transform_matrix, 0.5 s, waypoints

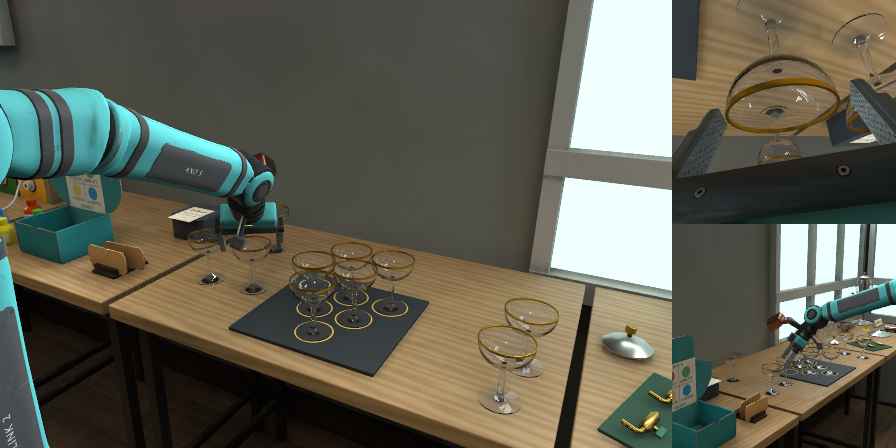R 618 308 106, 34 46 -82, -80 61 0, 110. Camera 6 -567 540, 66 66 -34, 71 -70 1
matrix: -0.497 -0.796 0.345 0.618 -0.652 0.605 0.457 0.308 -0.573 0.003 -0.820 0.106; gripper: 0.110

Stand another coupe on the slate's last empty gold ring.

matrix: -0.498 -0.796 0.344 0.619 -0.652 0.605 0.457 0.308 -0.572 0.003 -0.820 0.111; gripper: 0.080
